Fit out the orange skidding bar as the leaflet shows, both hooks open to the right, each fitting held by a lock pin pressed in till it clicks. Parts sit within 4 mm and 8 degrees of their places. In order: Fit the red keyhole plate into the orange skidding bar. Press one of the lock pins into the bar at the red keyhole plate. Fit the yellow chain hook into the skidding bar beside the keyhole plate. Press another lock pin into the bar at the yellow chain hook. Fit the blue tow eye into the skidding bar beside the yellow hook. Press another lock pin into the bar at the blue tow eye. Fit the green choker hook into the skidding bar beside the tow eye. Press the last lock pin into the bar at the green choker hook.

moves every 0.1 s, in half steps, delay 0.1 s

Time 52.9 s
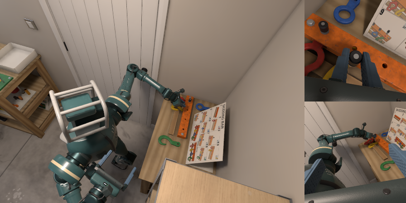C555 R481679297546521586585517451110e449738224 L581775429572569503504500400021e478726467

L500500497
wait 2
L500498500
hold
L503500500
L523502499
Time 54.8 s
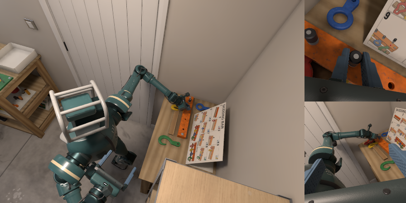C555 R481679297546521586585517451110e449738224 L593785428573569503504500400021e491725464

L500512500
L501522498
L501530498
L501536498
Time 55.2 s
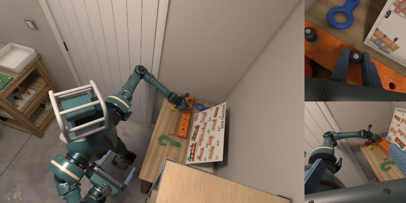C555 R481679297546520586585517451110e449738224 L593786428573568503504500400021e492725463

L501536498
L501530498499500502500
L501526498
hold
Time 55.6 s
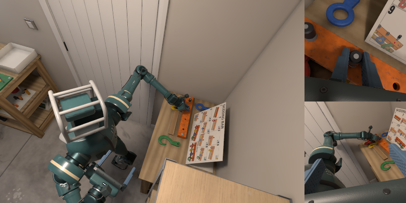C555 R481679297546520586585517451110e449738224 L593789429574567504505500400021e493725463

L498518499
L498508499
L498502499
L498498499
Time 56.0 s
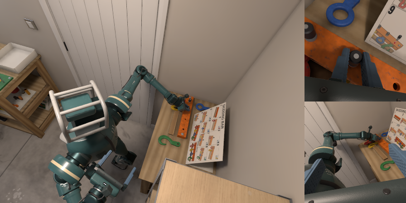C555 R481679297546521586585517451110e449738224 L593789429573568503504500400021e492725463

L497496497
hold
hold
L497496497499500502514
hold
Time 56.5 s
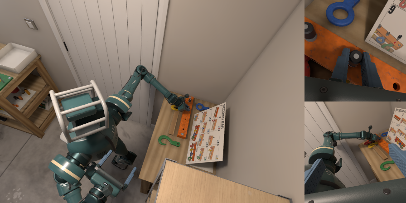C555 R482679298546521586585517451110e449738224 L593789429573569503504500400021e493725463

hold
hold
L496490502
L490470502e478506507
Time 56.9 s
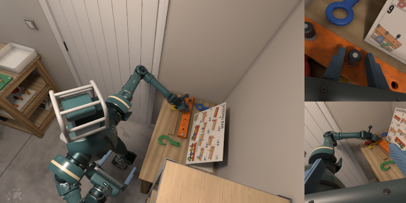C555 R481679297546521586585517451110e449738224 L593788428572569503504500400035e492725463

L498458506502504504500
L516458512502512513500
L538470517504518522500
L555482519503522527500
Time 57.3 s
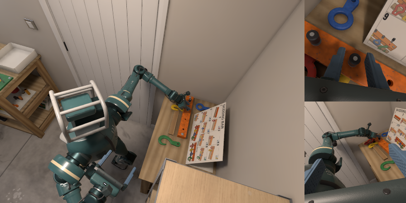C555 R481679297546521586585517451110e449738224 L595780431567575499497501400035e492725463

L569494518503524527500
L578504518503526527500
L581514510503524524500
L581522505503518521500
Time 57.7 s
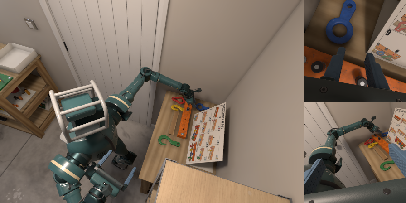C555 R481679298546521586585517451110e449738224 L609780434552585491482501402035e510724454

L575526502502514515500
L561526500502512513500
L544520501503508508500
L523512501
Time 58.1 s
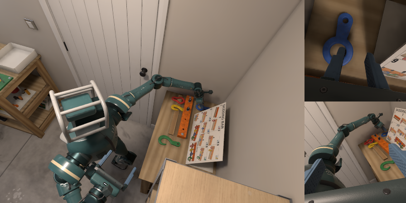C555 R482679297546521586585517451110e449738224 L623784434541590487472499404035e527726437

hold
hold
hold
hold
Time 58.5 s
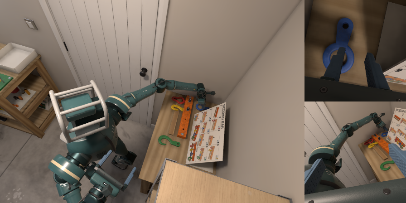C555 R481679297546521586585517451110e449738224 L625785434541591488471500404035e528726436

hold
hold
L502500501
hold
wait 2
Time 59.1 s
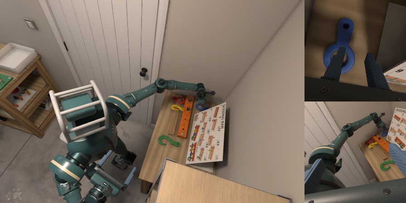C555 R481679297546521586585517451110e449738224 L625785434541591488471500404035e528726436

L492520503
L483540507
L481554510
L485554508
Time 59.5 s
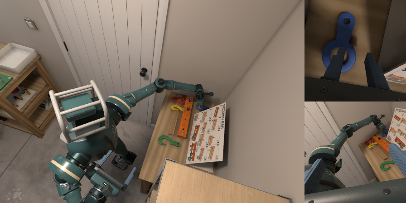C555 R481679298546521586585517451110e449738224 L623792436541591488471500404035e526728438

L490548502
L497540500
L500530500
L500520500500500500465
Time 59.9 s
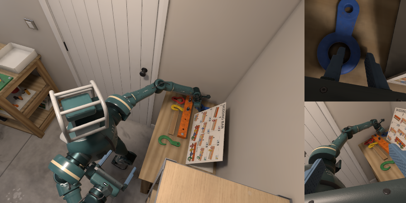C555 R481679297546521586585517451110e449738224 L621801436540591488471500404035e527732438

L500510500
L500510503
hold
hold
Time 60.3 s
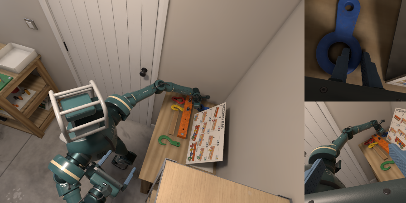C555 R481679297546520586585517451110e449738224 L621801436541590487471500404021e527732437

L499488502
L496466502
L486438498
L467422492
L441420488
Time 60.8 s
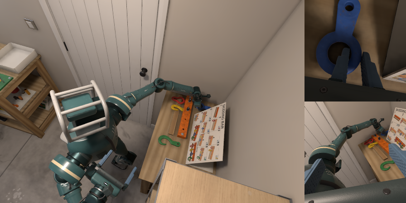C555 R482679298546521586585517451110e449738224 L619793435540591488471500404021e522727444

L423430485498500499500
L414436480
L413440472
L416446456
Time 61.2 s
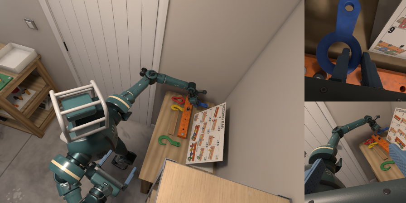C555 R482679298546521586585517451110e449738224 L603780432540591488472500404021e506724457

L418452444
L425462431e460506521
Re502500501 L433470422498500499500e474508512
L439478415
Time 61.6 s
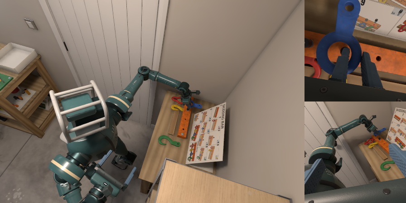C555 R481679298546521586585517451110e449738224 L587771420540591488472500404021e497725461

L446482416
L454490431
L470490452
L484494476
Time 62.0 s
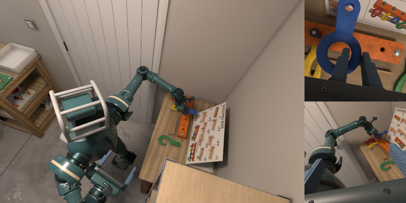C555 R482679297546521586585517451110e449738225 L577769405540591488472499404021e498724461

L495496490
hold
hold
L486510504500500497500
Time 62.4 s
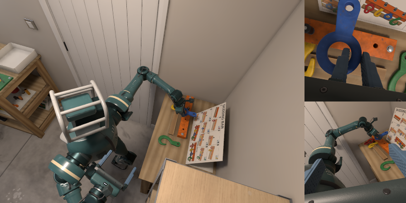C555 R482679298546521586585517451110e449738225 L575768403540591487472499404021e498724461

L468526509
L447544518501500498500
L435556520e437508520
L428564522e431508521
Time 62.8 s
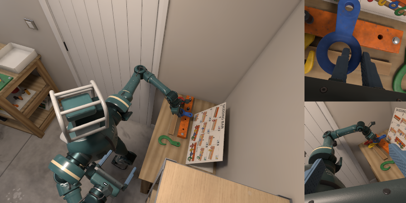C555 R482679297546521586585517451110e449738225 L566777406541590487471500404021e489725464

L428566522e428504519
L433568521
L446566516
L468558509502500501500
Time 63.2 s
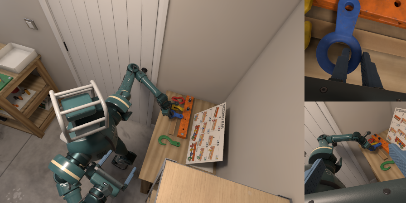C555 R481679298546521586585517451110e449738225 L553791410541590487472499404021e477725467

L492544503
L520522496
L537508488
L550500483
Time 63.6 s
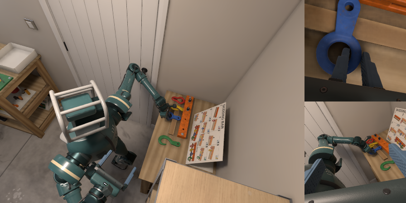C555 R481679298546521586585517451110e449738225 L555798409540591488472500404021e482725466

L554500484
L553502485500500497500
L544504486
L526504491
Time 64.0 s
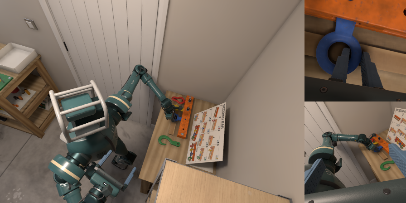C555 R481679297546521586585517451110e449738225 L565798406541590488472500404021e492725463

L510504498
hold
hold
L508504499500500497510
L508504499500500497509
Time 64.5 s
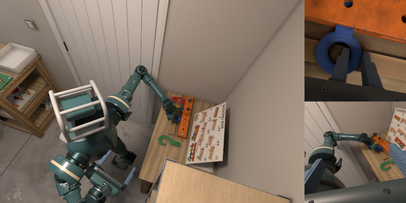C555 R481679297546521586585517451110e449738225 L566798405540591488472500404021e493725463

hold
hold
L500500500
L499488502
L496468502
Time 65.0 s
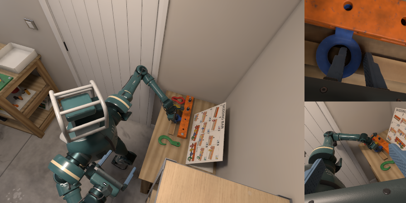C555 R482679297546521586585517451110e449738225 L567797405541590488472500404030e493725463

L493448502e478506507
L494440498500500500506e483506507
L503452463497504497500e512502495
L509472426495506493500e543500482
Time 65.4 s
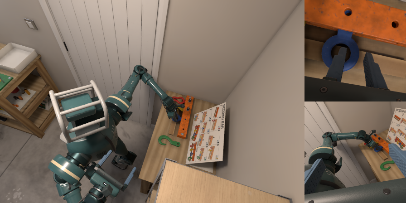C555 R481679298546521586585517451110e449738225 L566787405542590487472500404036e491726464

L513484400496508489500
L513490391495508488500
L513492389495510488500
L514492387493510486500
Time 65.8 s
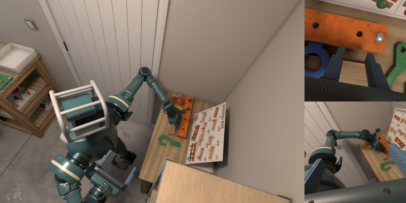C555 R481679297546521586585517451110e449738225 L568784384547586482466499406036e506725457

L514490387493510486500
L514490387492510488500
L513490389494510489500
L513492389495510488500e570496426
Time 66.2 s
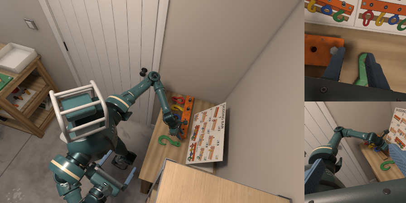C555 R481679297546521586585517451110e449738225 L571782361553581475459498409036e522724444

L513490389495508488500e564494418
L514490390495508488500e560496417
L514490390495510488500e551500415
L517492390494510489500
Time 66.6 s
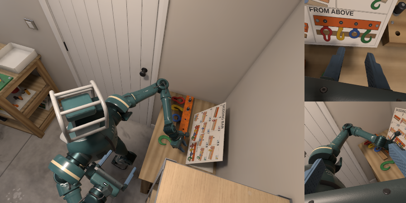C555 R481679297546521586585517451110e449738225 L575780335559574468453499412036e534724426

L529492395494508489500
L543492399494508489500
L561494415497506492500e522504423
L572494433497504495500e516498434
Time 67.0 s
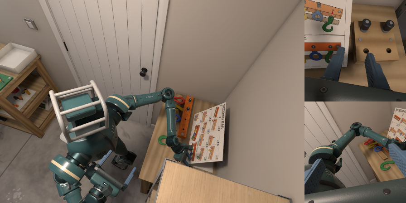C555 R481679297546521586585517451110e449738225 L581779316561569462448499414036e541725409

L567494455498502496500
L551498475
L529498491
hold
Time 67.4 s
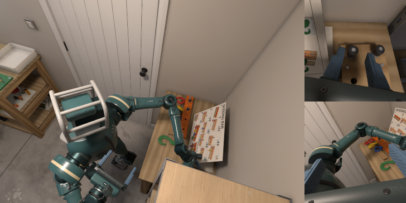C555 R481679297546521586585517451110e449738225 L594778308562568461447500415036e542725401

hold
L500500500
L501502498
L509514492
L516524488
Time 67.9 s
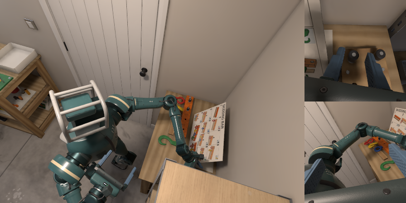C555 R481679297546521586585517451110e449738225 L594778307563568461447500415036e542726400

L516534488
L512538492
L507534495
L503528500500500500464
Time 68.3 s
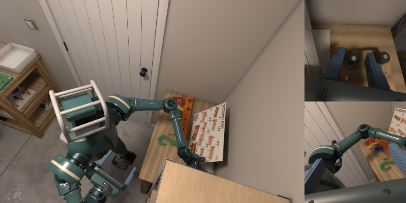C555 R481679297546521586585517451110e449738225 L597785305563568461447500415036e543730396

L500518500
L500510500
hold
L500502500
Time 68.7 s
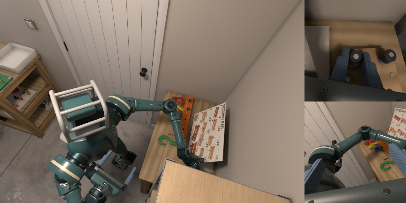C555 R481679298546521586585517451110e449738225 L598788305563568461447500415021e542731396

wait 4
L500478500e500482506
L500452500e502470507
L500428500e501462511
L496422502e501464514
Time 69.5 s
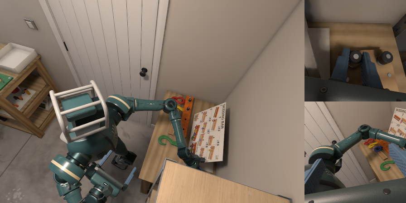C555 R482679297546521586585517451110e449738225 L597782305562568461447500415021e543726397

L481426507e497462521
L457440518e495470536
L434468538500498500500e492484552
L420488558498494499500e487490566
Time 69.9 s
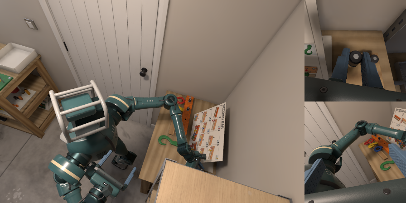C555 R482679297546521586585517451110e449738225 L592769308563568461447500415021e542720404

L435504584500490500500
L460506606500486500500
L484508619500484500500
L490510624500482500500
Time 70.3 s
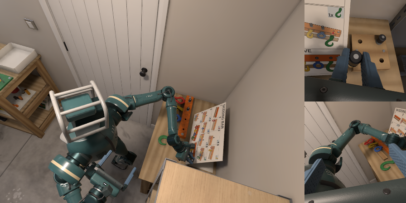C555 R481679297546521586585517451110e449738225 L580769326566567466454500411021e536721422

L495508624500482500500
L495508624500482500500e439502593
L495510624502482501500
L495508624502482501500
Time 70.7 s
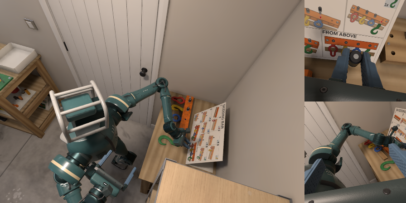C555 R481679297546521586585517451110e449738225 L578771352569567474465500406021e524722441

L495510624500482500500
L494508622500482500500
L492508624500482500500
L494508622500482500500
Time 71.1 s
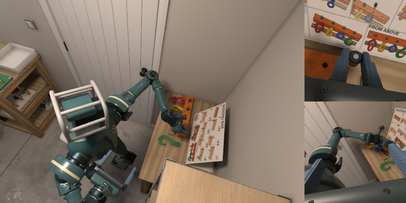C555 R481679297546521586585517451110e449738225 L577772377572567483477500403021e506725457

L494508622500482500500
L493506617502482501500
L492506594502486501500e427506526
L494504567501490498500e444510518
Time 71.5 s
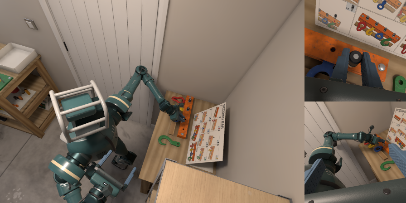C555 R481679298546521586585517451110e449738225 L576774401573568492490500401021e488726465

L497502534e472506507
L498500511500498500500
L500500500
hold
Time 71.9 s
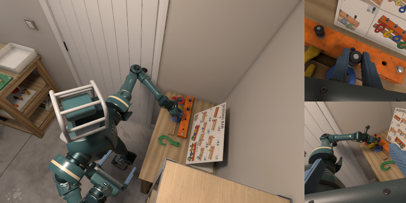C555 R481679297546521586585517451110e449738225 L575774408574567494493500400021e484726466

L503500500
L521502497
L544504496
L555512495
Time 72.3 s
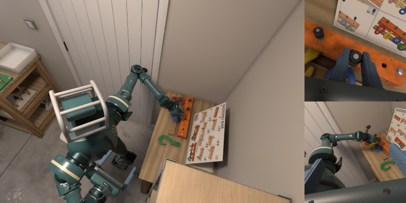C555 R481679297546521586585517451110e449738225 L579775407573568494493500400021e488726465

L552518495
L532526496
L513532498
L500534500
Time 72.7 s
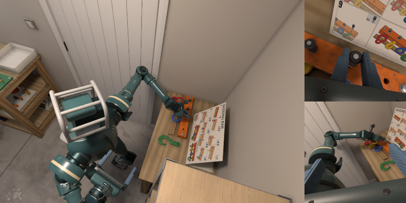C555 R482679297546521586585517451110e449738225 L587780407574568495493500400021e495726462

L499532502
L500520500
hold
hold
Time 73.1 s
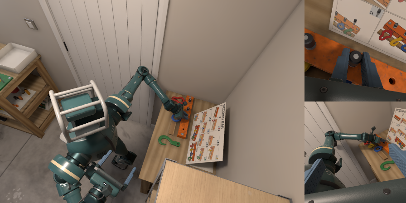C555 R481679297546521586585517451110e449738225 L587784407574567495493500400021e496725462

hold
L501512498
L503522497
L503530497
L503536500
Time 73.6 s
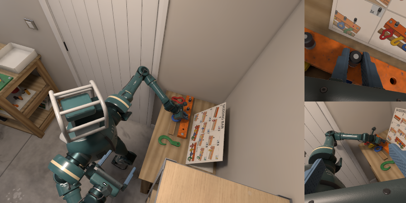C555 R481679297546520586585517451110e449738225 L587785407574567495493501400021e497725461

L503536500
L501530498
L501528498
L501526498
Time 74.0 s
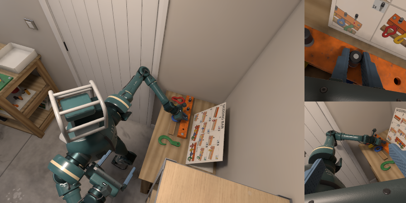C555 R481679297546520586585517451110e449738225 L587788407575566495493500400021e498725461

L501518498
L498510499
L498504499
L498498499
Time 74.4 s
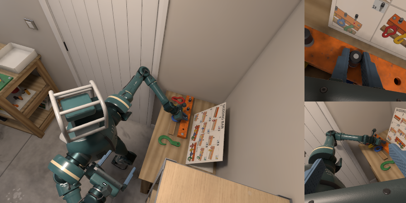C555 R481679297546521586585517451110e449738225 L587788407575566495493500400021e497726461

hold
hold
hold
L497498497499500502514
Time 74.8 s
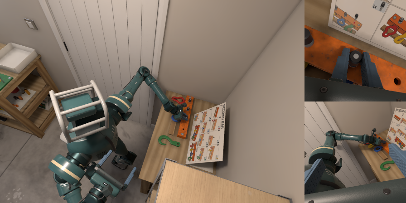C555 R482679297546521586585517451110e449738225 L587788407574567495493500400021e497725461

hold
hold
hold
hold
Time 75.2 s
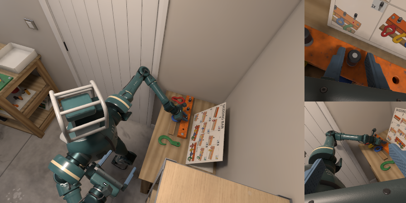C555 R481679297546521586585517451110e449738225 L586788406574567494493499400035e497725461

L502500501
L496488502
L489466504
L471458488503506503500
L450470456503518508500
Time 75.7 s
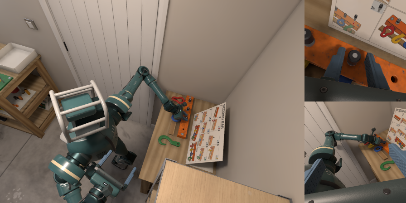C555 R481679298546521586585517451110e449738225 L584783406573568494491500400035e494725463

L437488429505528512500
L434502415505534515500e508504494
L435510411507536517500
L435512408507536517500
